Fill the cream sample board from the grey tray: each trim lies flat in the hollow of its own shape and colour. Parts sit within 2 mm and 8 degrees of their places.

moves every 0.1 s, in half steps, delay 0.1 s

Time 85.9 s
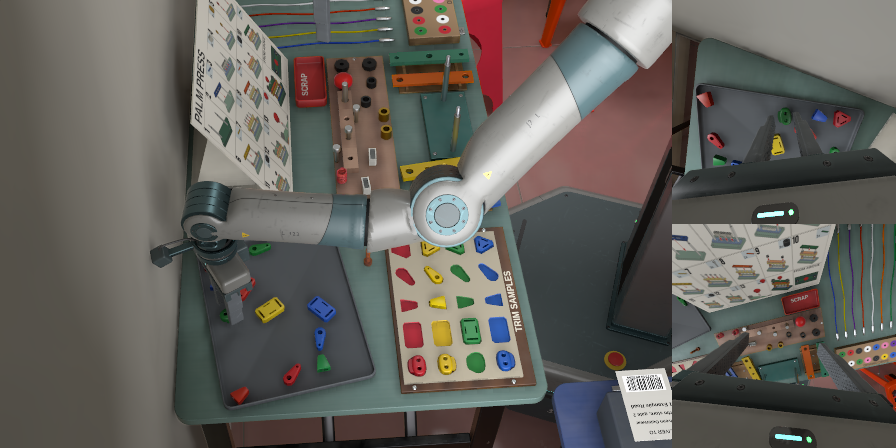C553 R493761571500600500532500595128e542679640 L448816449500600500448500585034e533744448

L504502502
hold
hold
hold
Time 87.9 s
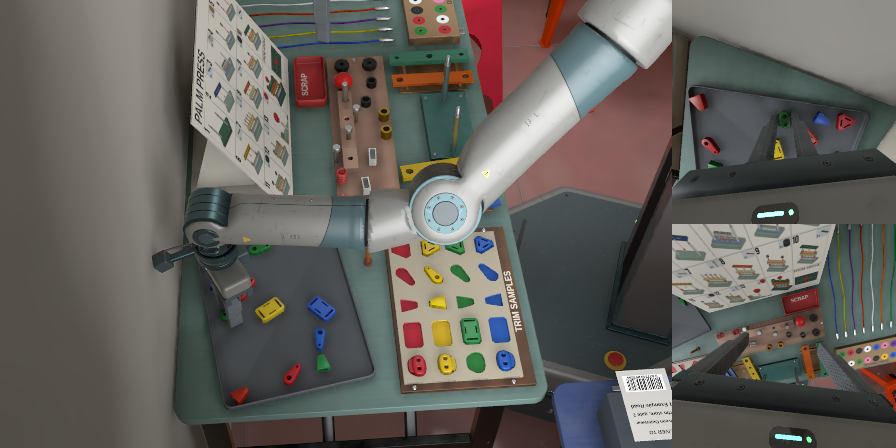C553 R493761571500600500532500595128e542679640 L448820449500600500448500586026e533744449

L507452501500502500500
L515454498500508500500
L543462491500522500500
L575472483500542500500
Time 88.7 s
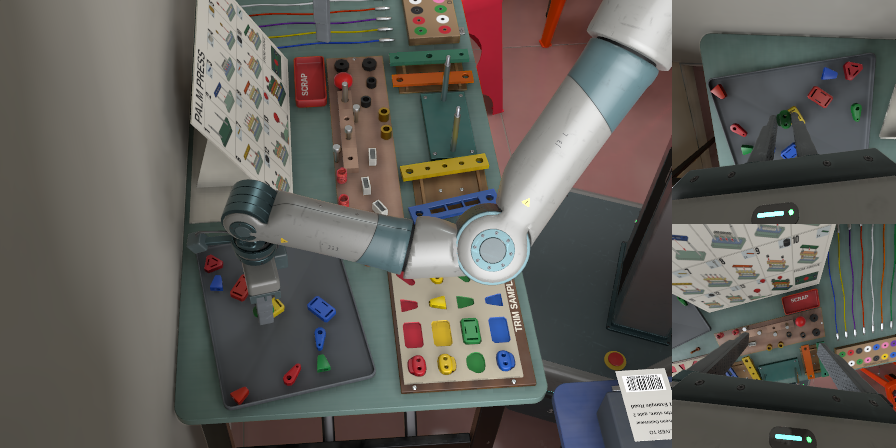C553 R493761571500600500532500595128e542679640 L466811444499600499482501598026e548747433

L669496466501596497500
L663496467501592497500
L660498469501590497500e628454414
L659498468501590497500e637484445
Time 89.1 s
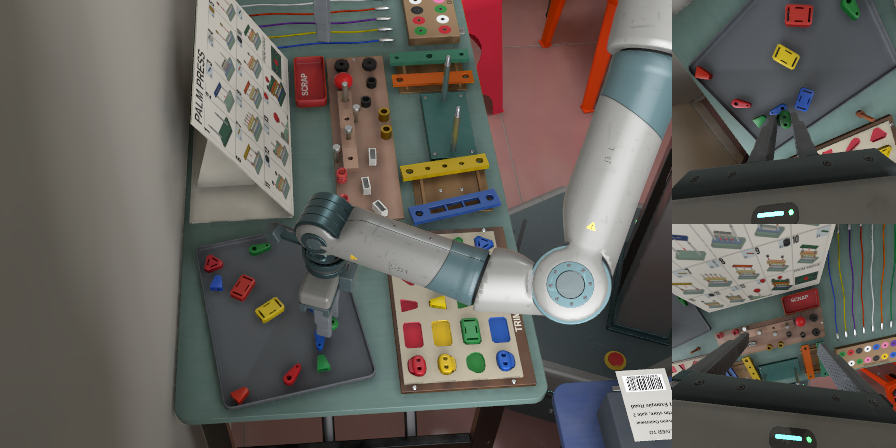C553 R493761571500600500532500595128e542679640 L492811438499600499533501594026e571741413

L660498467501592497500e654516475
L667498463499594498500e667534499
L670498459499596498500e674520503
L671502456499594498500e669484489
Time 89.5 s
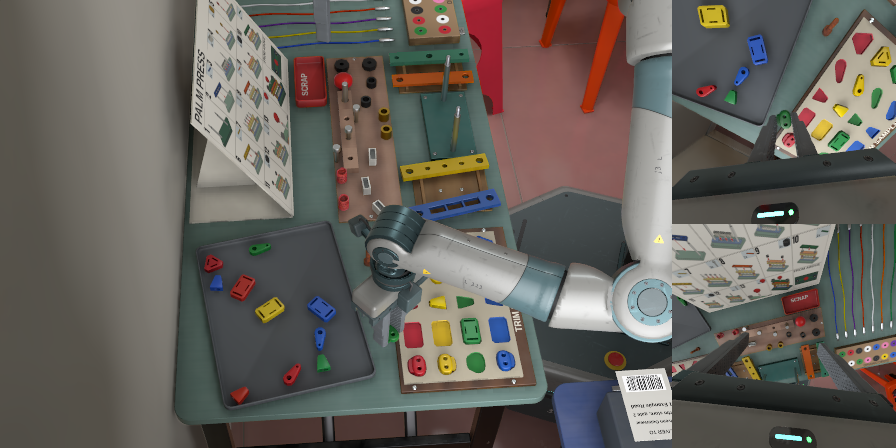C553 R493762571500600500532500595128e542679640 L517811433499600501575500566026e595741406

L658504459499588498500e650452477
L639510465499578498500
L608514476500562500500
L576518484500544500500
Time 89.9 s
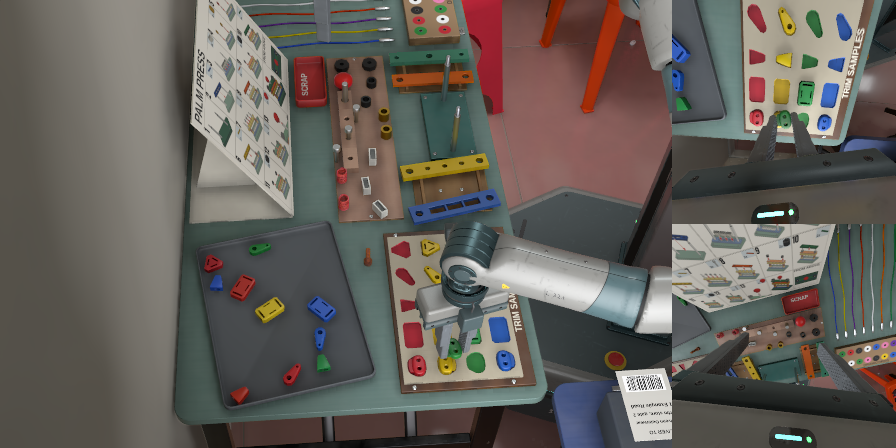C553 R494761571500600500532500595128e542679640 L542813427500600501597500524026e621737404

L548520491500526500500
L525518495
L512514498
L504508500
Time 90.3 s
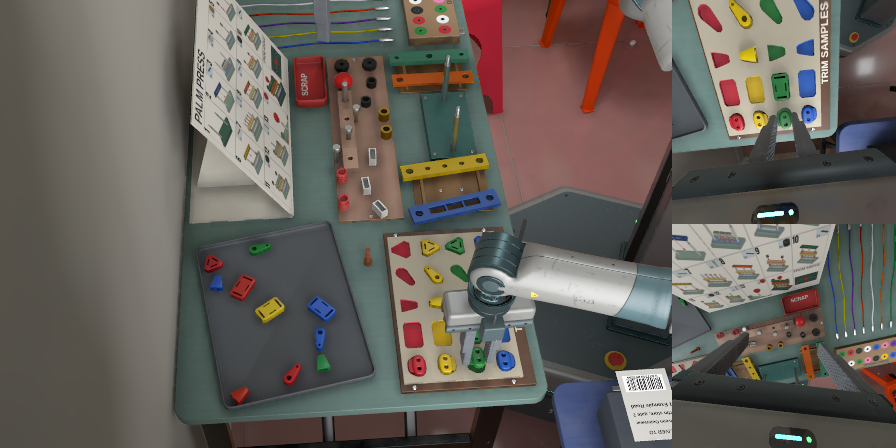C553 R493762571500600500532500595128e542679640 L549816425500600501600500509026e630731402

L503504501
hold
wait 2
L501500502498502501500
L500502500
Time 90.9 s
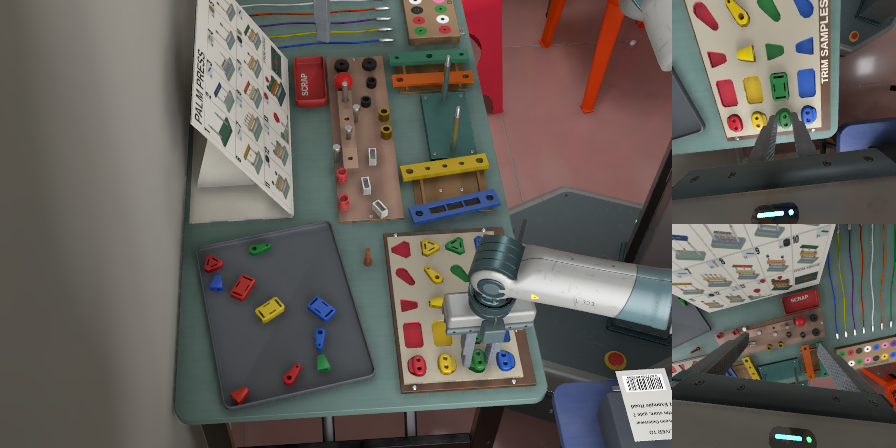C553 R493761571500600500532500595128e542679640 L549817425500600501600500509026e630732403

L500506500
L500508500
L503510501
L503508501
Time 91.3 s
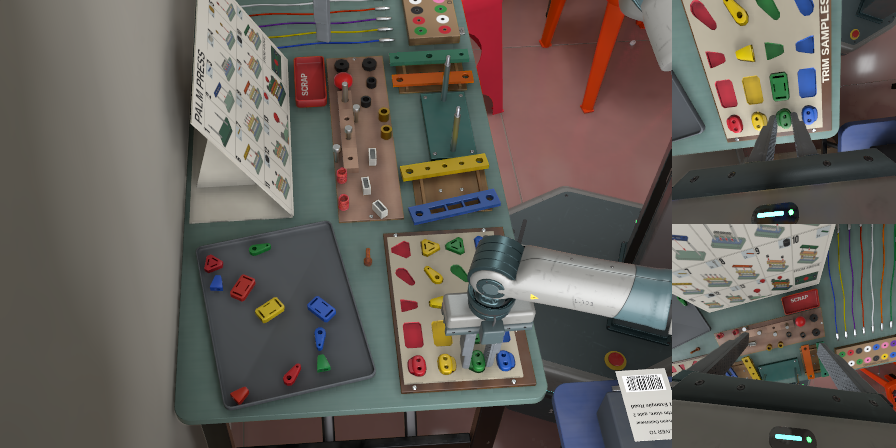C553 R493761571500600500532500595128e542679640 L549818425500600500600500508026e630732403

hold
L503500501500500500510
L503500501500502500505
hold
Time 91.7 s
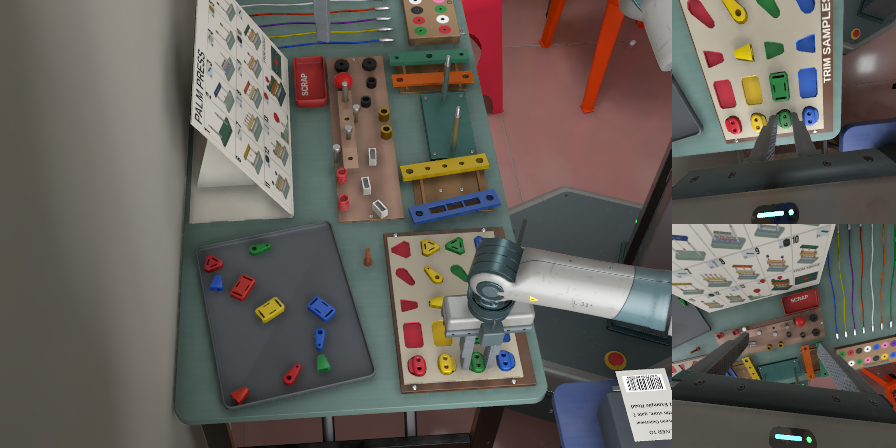C553 R493761571500600500532500595128e542679640 L549819425500600500600500508026e630733403

hold
L503498501500500500500
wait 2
L503484501
L501472502
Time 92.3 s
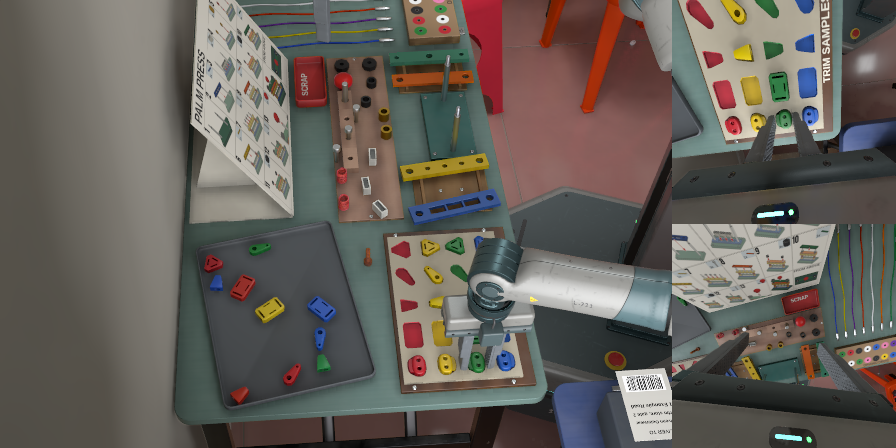C553 R493762571500600500532500595128e542679640 L549819425500600500600500507031e629732403

L498464501
L488464500500498500500
L458470494500490500500
L422478489500482500500
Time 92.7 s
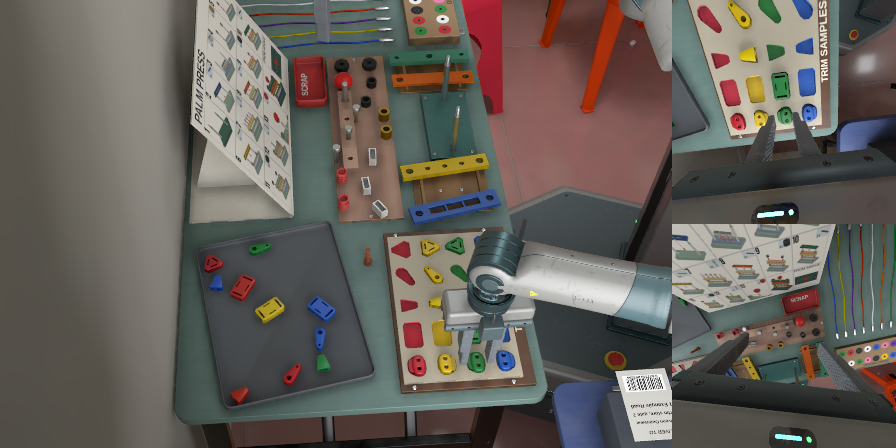C553 R494761571500600500532500595128e542679640 L548814425500600500600500508031e629731402

L378488484500474500500e384528499
L348492478500470500500e355532504
L329494478500466500500e337532512
L321494477498464501500e330520516
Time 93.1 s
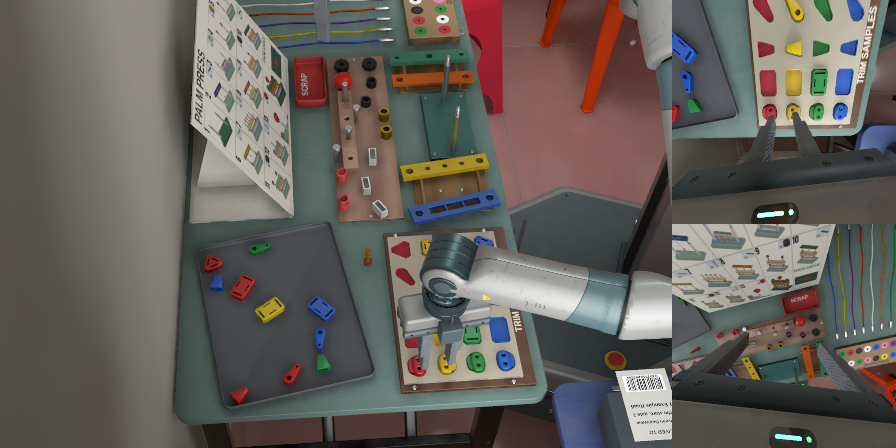C553 R493761571500600500532500595128e542679640 L529813422500600500598500521031e614734401

L326494477498464501500e334506520
L335494476498466501500
L344494476499466503500
L349494477499468503500
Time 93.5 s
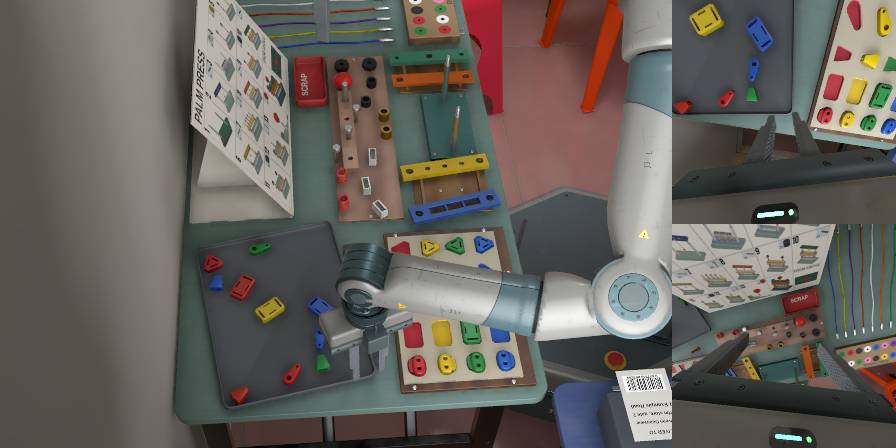C553 R493761571500600500532500595128e542679640 L501813419501600500592499540031e588736404

L355496479499470503500
L357496482499470503500
L359498483499472503500
L367502484499472503500
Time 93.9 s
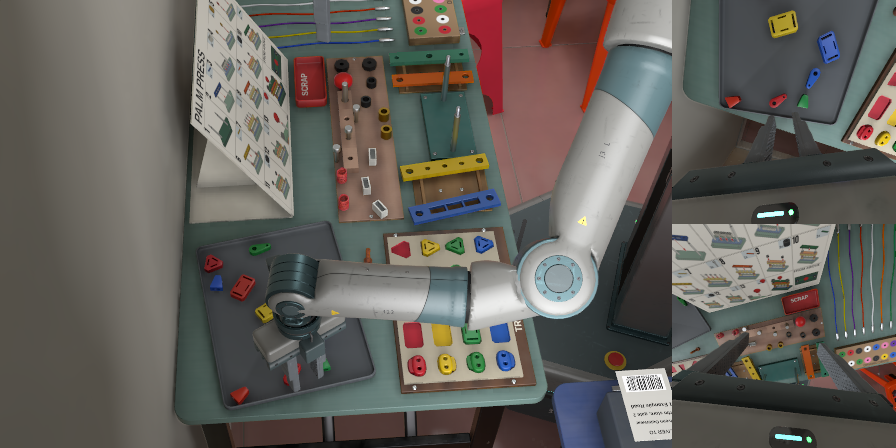C553 R493761571500600500532500595128e542679640 L478813415501600501583499555031e565737413

L377506485497476502500
L400512490497480502500
L428514495497486502500
L458514499
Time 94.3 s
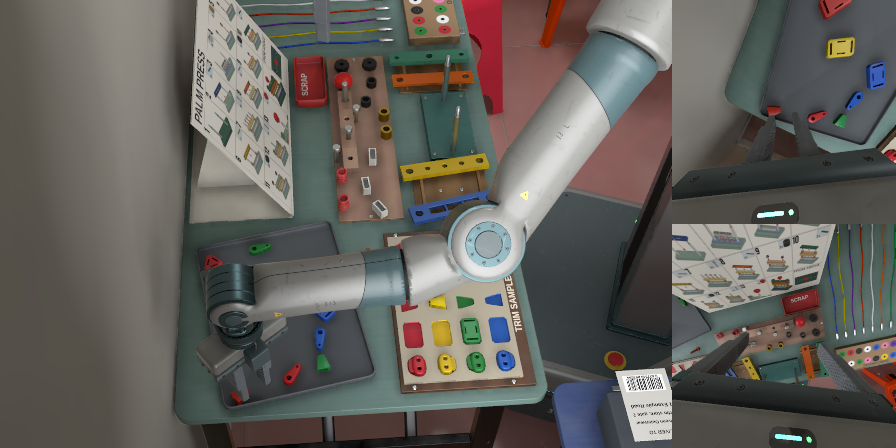C553 R493762571500600500532500595128e542679640 L458814412501600501575499566031e544735426

L480514502
L495510503
hold
L504502502
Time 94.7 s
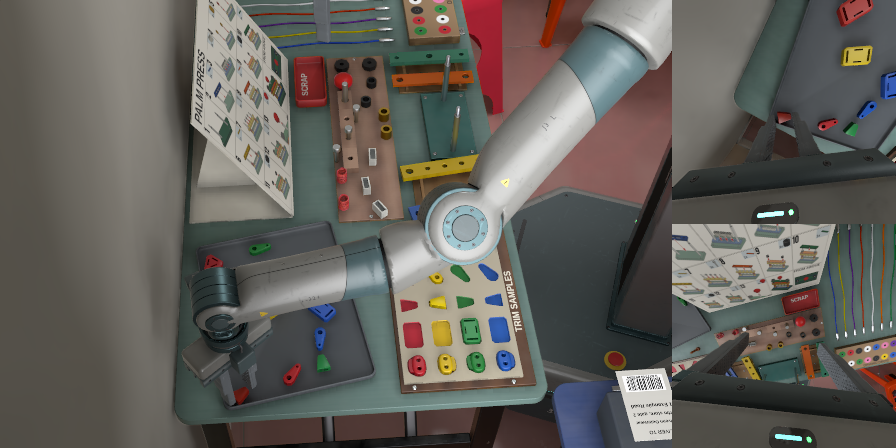C553 R493761571500600500532500595128e542679640 L454816412500600500574500568031e536733432

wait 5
L504496502
hold
hold
L505502502
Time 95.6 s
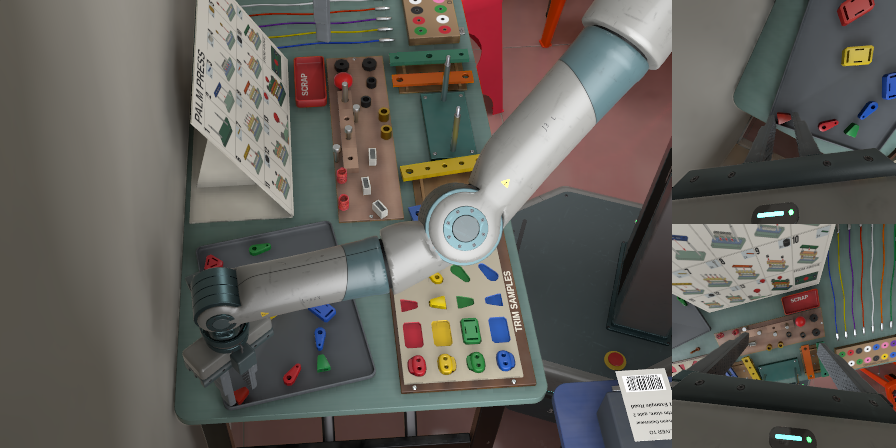C553 R493762571500600500532500595128e542679640 L454817412500600500574500568031e536734432

L506506503501502502500
L506510503
L505510502
hold
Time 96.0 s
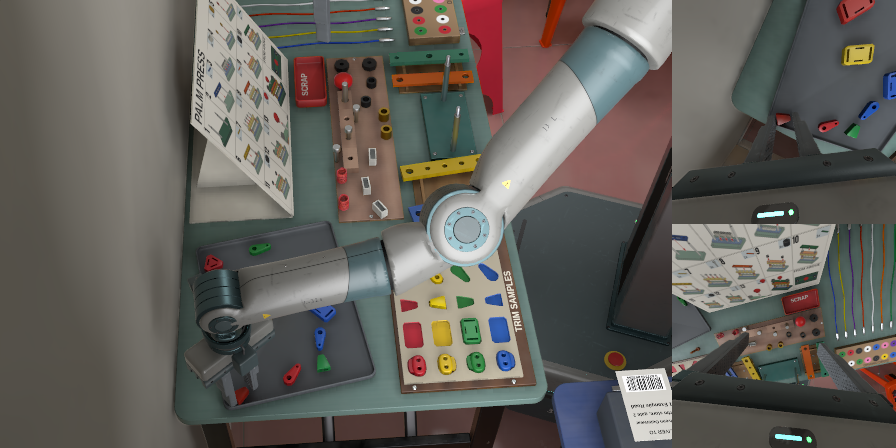C553 R493761571500600500532500595128e542679640 L455818412499600500574500567031e537734432

hold
hold
hold
L504496502500500500492
hold
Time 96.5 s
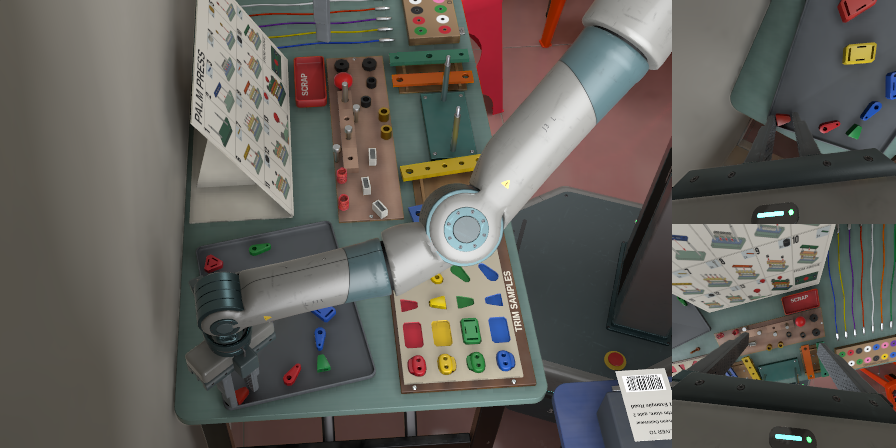C553 R493761571500600500532500595128e542679640 L455819412499600500574500567031e537734433

hold
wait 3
L503480501
L503464501
L506452503
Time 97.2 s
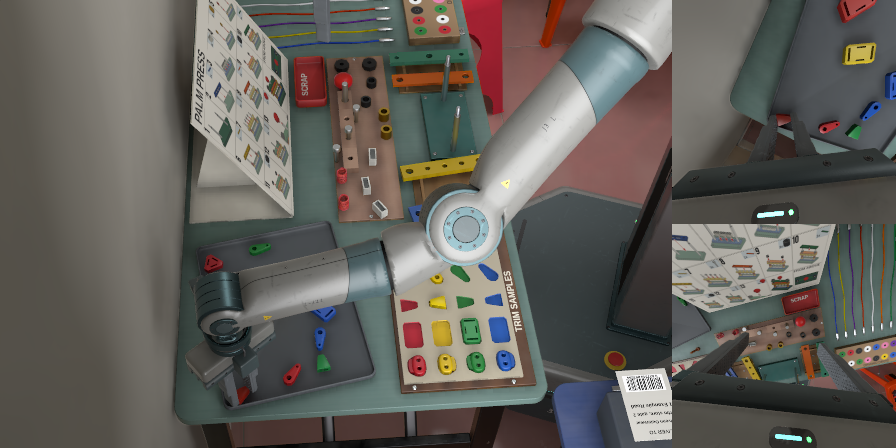C553 R493762571500600500532500595128e542679640 L455819412500600500574500567026e537734433

L514454508500502500500
L541462523500510500500
L571472540500520500500
L605482560500530500500e608510416
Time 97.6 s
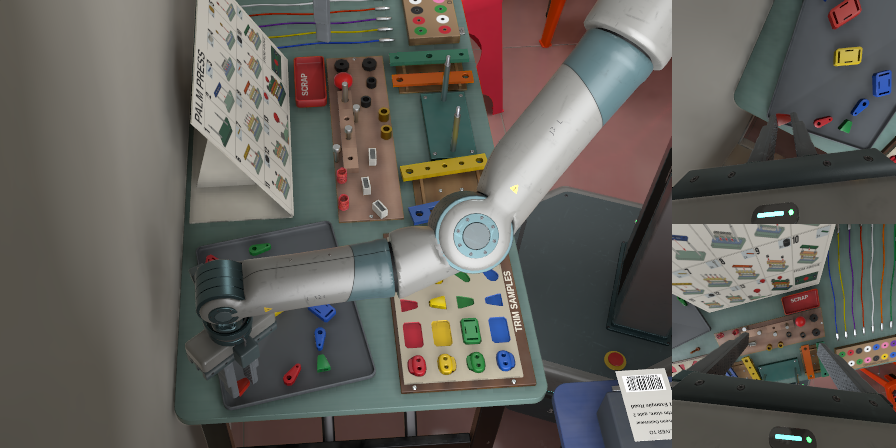C553 R493762571500600500532500595128e542679640 L456812413499600500575501566026e541734428

L631490577502538499500e618484401
L651494589502544499500e620468400
L662498599503546498500
L668500602502546496500
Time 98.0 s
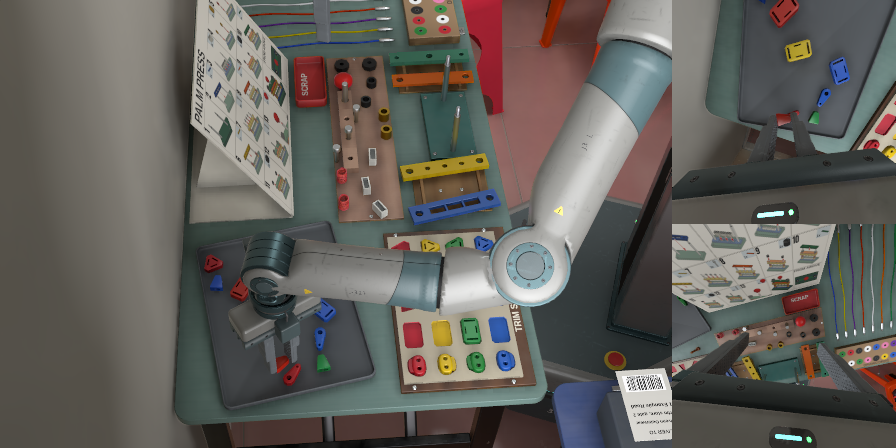C553 R493761571500600500532500595128e542679640 L474810423498600499586502551026e560734413

L667498601502546496500
L664500598502546496500
L659502594503546498500
L642508585503542498500
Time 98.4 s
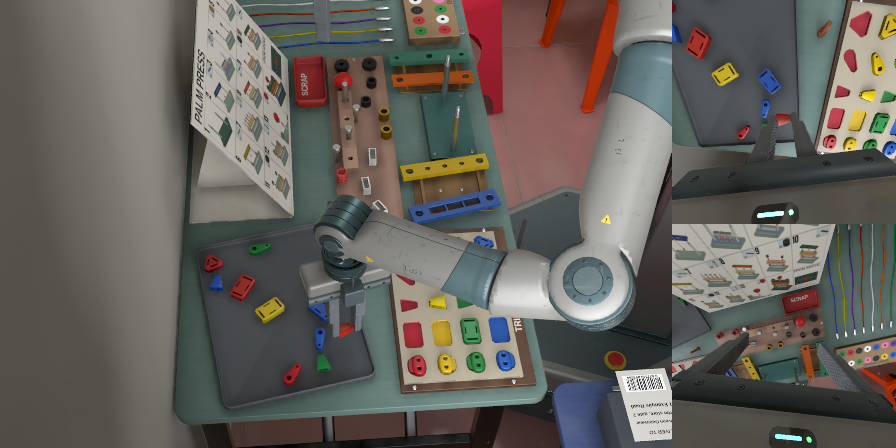C553 R493762571500600500532500595128e542679640 L499810438499600499596501528026e576728402

L622512573503536498500e548494484
L591516554502526499500
L563518538502518499500
L535518521
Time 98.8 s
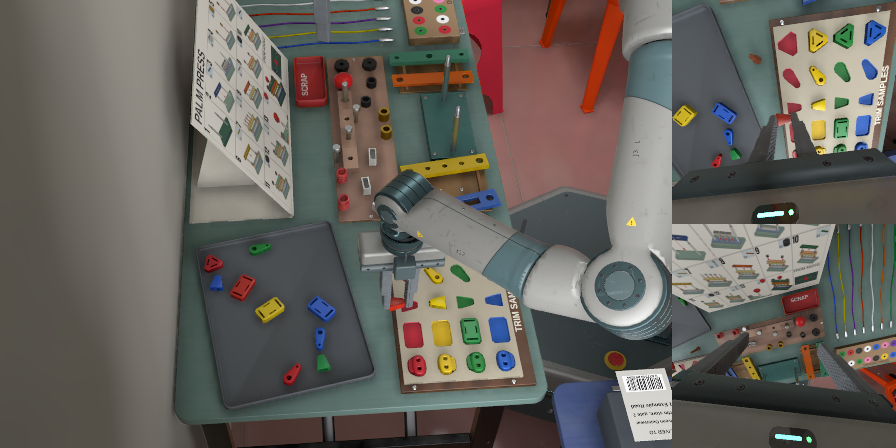C553 R494761571500600500532500595128e542679640 L519812450499600500600501507026e585725398

L518516511
L507512505
L504508502
hold
